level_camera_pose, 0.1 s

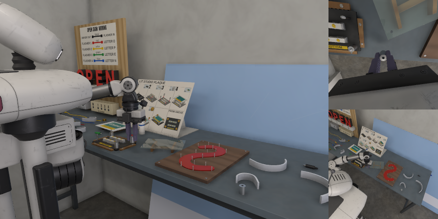R -141 333 1023, 1 100 0, 93 -1 -38, 17. Base. Camera 406, 0 21 98, 100 2 0
R465583506501600500593499462017 B500500500

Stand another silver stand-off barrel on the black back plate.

R463576512501600500599499487000
